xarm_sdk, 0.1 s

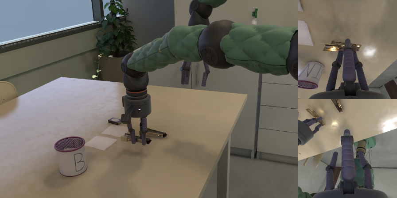R 558 -286 194, 3 35 -94, -5 -94 -35, 72. L 675 -116 48, 0 0 -100, -85 -53 0, 27. Camera 236 725 548, 40 -84 -36, -91 -41 -5
right.set_servo_cartesian([557.6, -285.7, 194.3, -159.7, -0.9, -3.1])
right.set_gripper_position(599)
left.set_servo_cartesian([675.0, -116.2, 48.4, -179.9, 0.2, -57.7])
left.set_gripper_position(229)

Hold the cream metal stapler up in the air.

right.set_servo_cartesian([570.1, -276.3, 182.9, -141.4, -2.0, -6.6])
right.set_gripper_position(413)
left.set_servo_cartesian([671.3, -116.4, 78.8, -180.0, 0.3, -58.4])
left.set_gripper_position(217)
